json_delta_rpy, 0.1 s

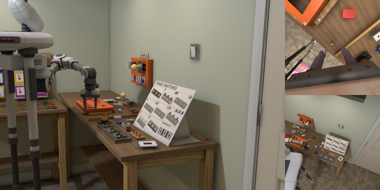R 506 -129 923, 0 1 -100, 63 -78 -1, 57. Base. Camera -575 -1770 1348, 67 72 -17, 73 -68 1

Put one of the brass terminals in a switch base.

{"arm": {"position": {"x": 0.1, "y": 0.0, "z": -5.6}, "rotation": {"roll": 0.0, "pitch": 0.0, "yaw": 0.4}, "grip": 0.17}}
